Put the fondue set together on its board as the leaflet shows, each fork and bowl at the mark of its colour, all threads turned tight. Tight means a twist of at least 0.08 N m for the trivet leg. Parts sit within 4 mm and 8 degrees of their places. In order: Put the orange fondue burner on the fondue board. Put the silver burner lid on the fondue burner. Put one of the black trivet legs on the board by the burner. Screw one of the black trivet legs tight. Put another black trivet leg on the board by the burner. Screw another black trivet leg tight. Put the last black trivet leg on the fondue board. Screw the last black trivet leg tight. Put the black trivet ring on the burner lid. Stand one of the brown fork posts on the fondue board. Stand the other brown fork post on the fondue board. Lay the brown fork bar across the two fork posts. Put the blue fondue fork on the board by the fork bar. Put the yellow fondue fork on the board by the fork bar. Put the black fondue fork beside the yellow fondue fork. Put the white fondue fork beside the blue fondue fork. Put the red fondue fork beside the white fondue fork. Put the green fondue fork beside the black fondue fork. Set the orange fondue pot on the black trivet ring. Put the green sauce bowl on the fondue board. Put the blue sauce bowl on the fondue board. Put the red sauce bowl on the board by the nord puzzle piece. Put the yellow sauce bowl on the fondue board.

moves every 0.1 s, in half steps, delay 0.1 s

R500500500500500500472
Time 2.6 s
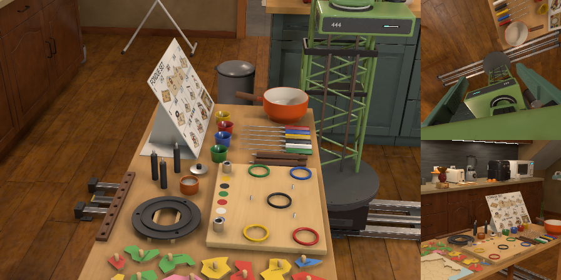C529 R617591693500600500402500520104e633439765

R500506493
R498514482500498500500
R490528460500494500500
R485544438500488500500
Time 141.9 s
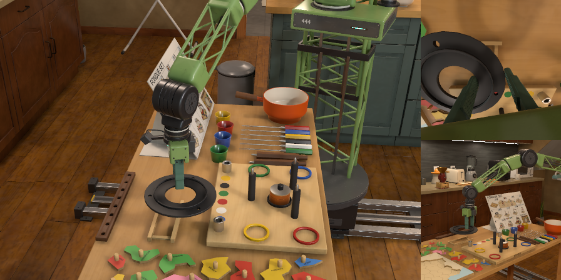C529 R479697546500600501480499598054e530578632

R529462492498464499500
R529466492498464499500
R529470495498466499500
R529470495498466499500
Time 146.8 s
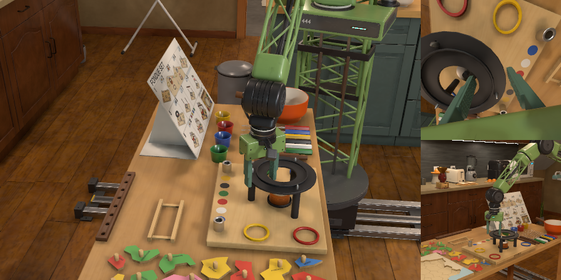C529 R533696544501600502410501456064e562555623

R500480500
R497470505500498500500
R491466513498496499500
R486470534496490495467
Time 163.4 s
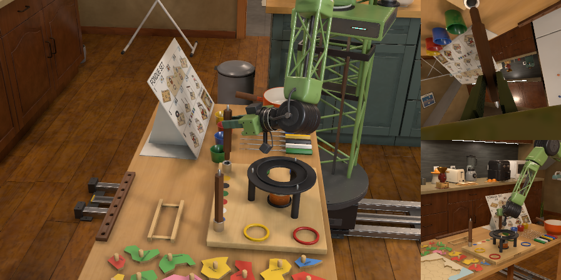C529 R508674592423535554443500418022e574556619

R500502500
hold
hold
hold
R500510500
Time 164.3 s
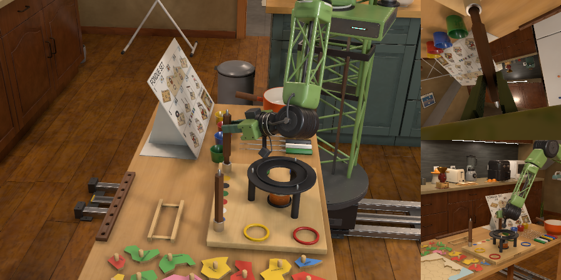C529 R508679592423535554443500418022e573559618

R500526500
R500524500
R500518500
R500510500
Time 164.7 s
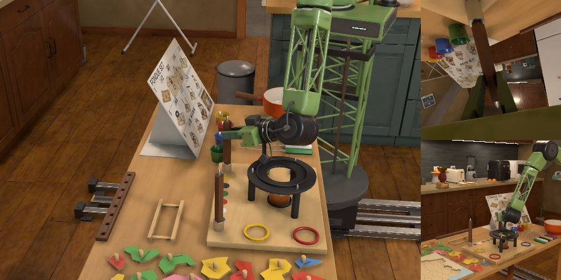C529 R508684592423535554443500418022e573564617

hold
hold
R500504500500500500510
R500504500500500500509
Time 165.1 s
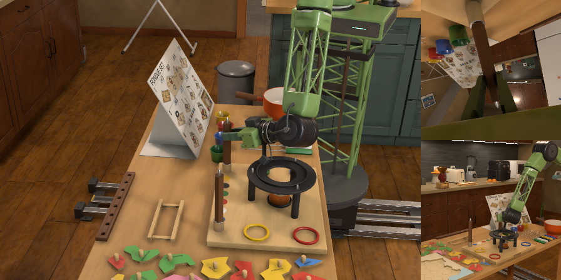C529 R508684592423534554443500418022e573565617

hold
hold
R505496496
R516492489
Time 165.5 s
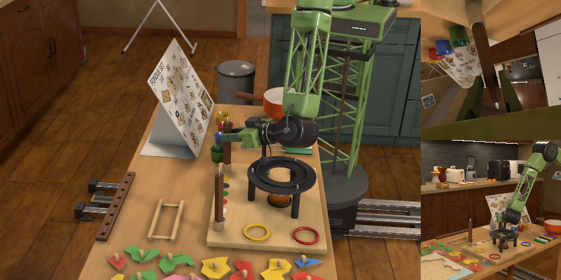C529 R508685592423534554443500418031e573565617

R525488480
R529484473
R518484464493504496511
R496486450484510492500
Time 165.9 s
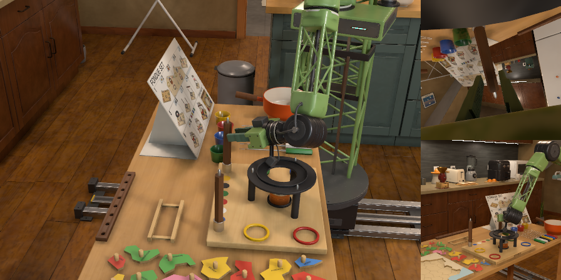C529 R513682587423535554443500418032e577565616

R466502438471518486500
R438528429454526480500
R419548434444532473500
R408560443437534472500
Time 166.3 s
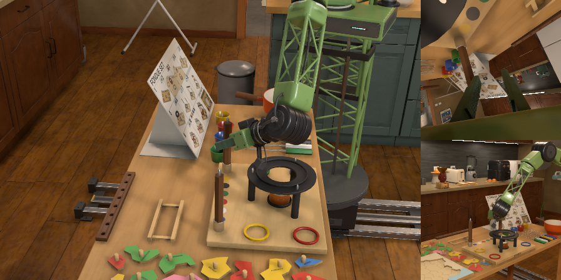C529 R504684573438558553429487430042e570566617

R403566452434536469500
R398562458434536469500
R393558462434536469500
R390558464434538469500
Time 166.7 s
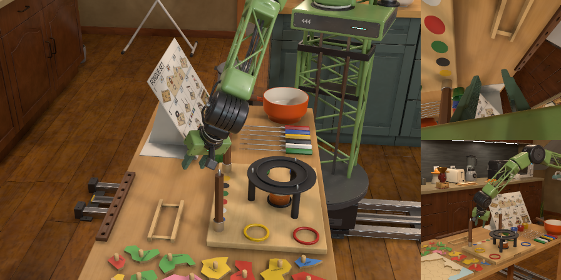C529 R483698563466589530410479461042e547570624

R385552468436536470500
R384544473441532474500
R385536476448528478500
R382532481454524480500
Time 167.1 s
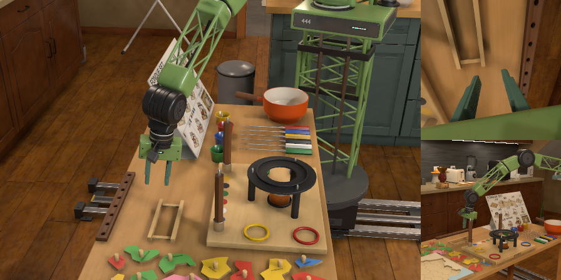C529 R459708556489599494401489494042e523578636

R387526484463520483500
R407518490474514488500
R438516493484508495500
R470520495
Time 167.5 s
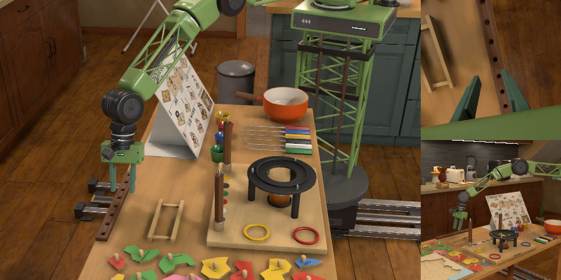C529 R437712553497596472400499508042e506594646

R489520495
R499514497
hold
R500498500
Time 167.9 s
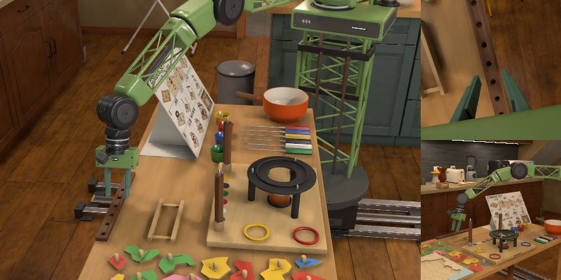C529 R434716552497596471400500509042e504601647

hold
hold
hold
R499512497
R497524493
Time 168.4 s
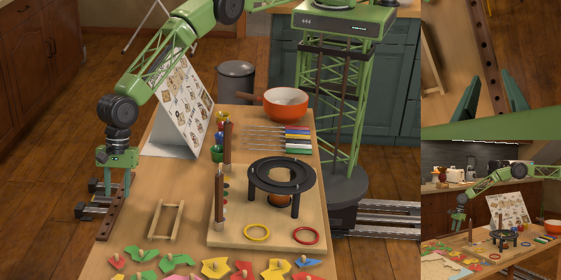C529 R434716552497595470400499509042e504601647

R498528492
R500522493
R500510496
hold
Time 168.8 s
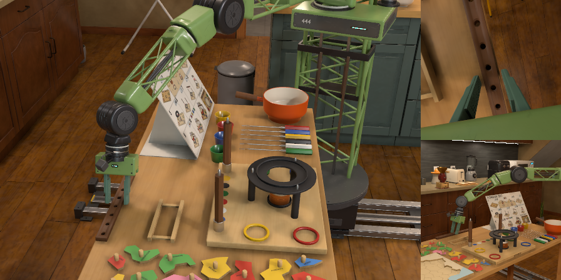C529 R434721550497596471400500509042e504608647

hold
R500500500501500498460
R500500500501500498460
R500502500500500500460
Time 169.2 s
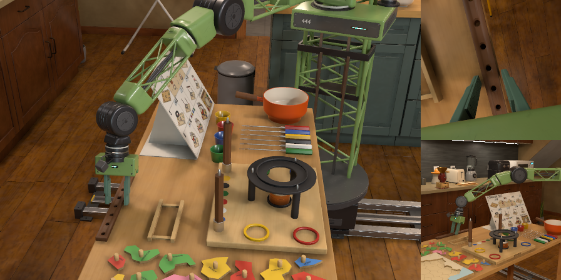C529 R434721550498596471400500509038e504609647

R500500500500500500467
hold
hold
hold
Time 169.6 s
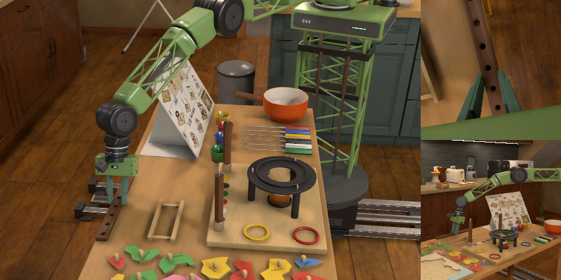C529 R434721550498596471400500509029e504610647

hold
R500490500
R502478501
R511470498
R524468492
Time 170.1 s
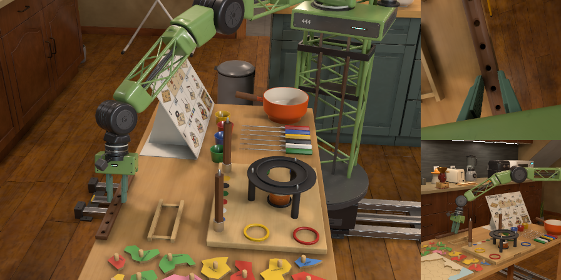C529 R434719550498596471400500509029e504607647

R548458488
R570444488
R585428493
R593420500
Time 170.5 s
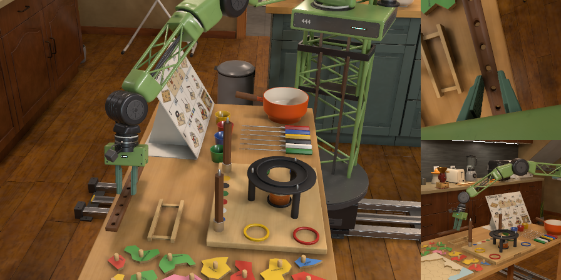C529 R444710548497596470400500509029e509591644

R595412504
R596406510
R595406516
R595408519
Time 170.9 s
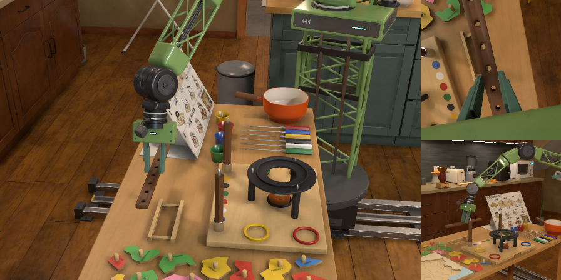C529 R464691549497595470400500509029e521562643

R600414519501498498500
R605420518
R606434513
R605452506
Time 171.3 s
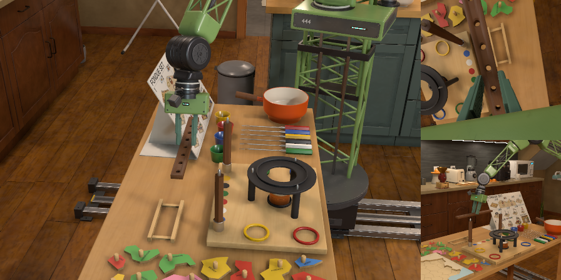C529 R486672553497595470400500508029e534536645

R589474498
R570490495
R541506496
R518514498
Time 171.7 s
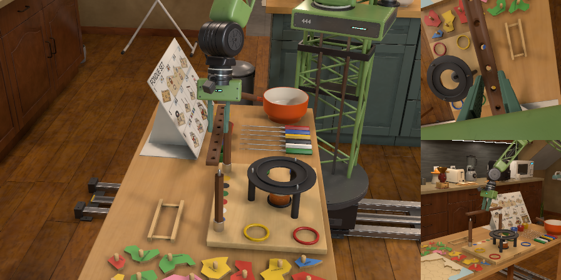C529 R506665553498596471400500508029e547525645

R506510499
hold
hold
hold
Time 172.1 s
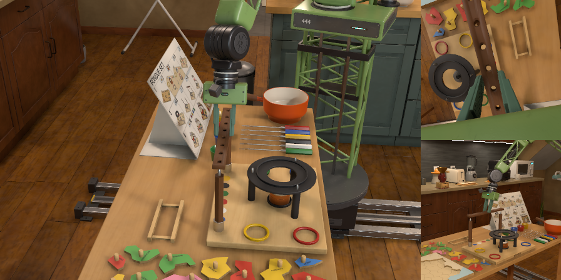C529 R508667553498596471400500508029e548526644

hold
R501510498
R501518498
R498524499
R500522500
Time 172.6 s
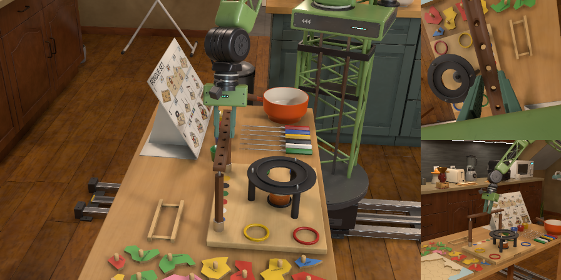C529 R509670553498596471400500508029e547527643

R500520500
R500516500
R500510500
hold
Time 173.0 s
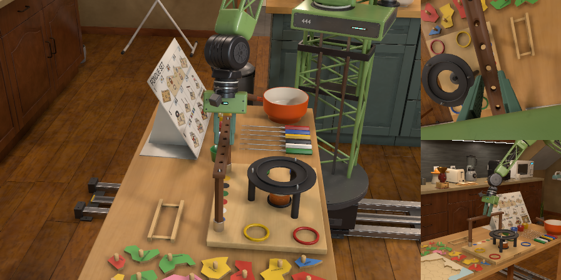C529 R508674553498596471400500508029e547530642

hold
R500502500500500500510
hold
hold
